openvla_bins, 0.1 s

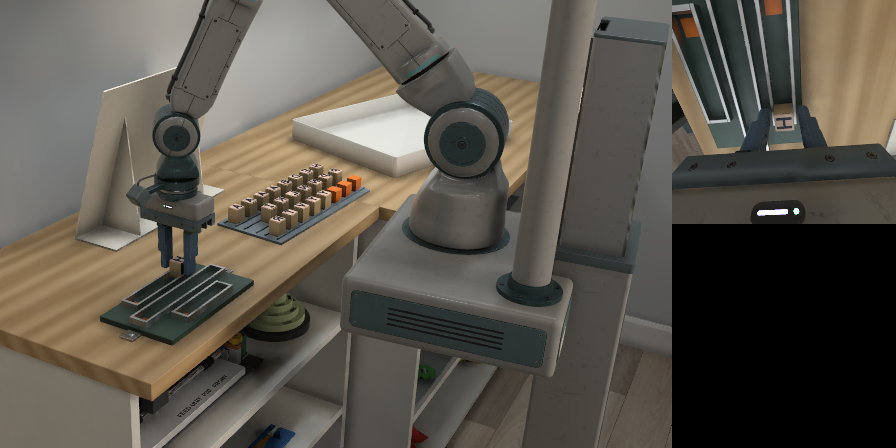R -254 62 1488, -5 91 40, -89 -23 40, 34. Base. Camera 1505, 5 -91 -40

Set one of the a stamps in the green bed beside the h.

129 123 126 128 128 128 78 128 128 128
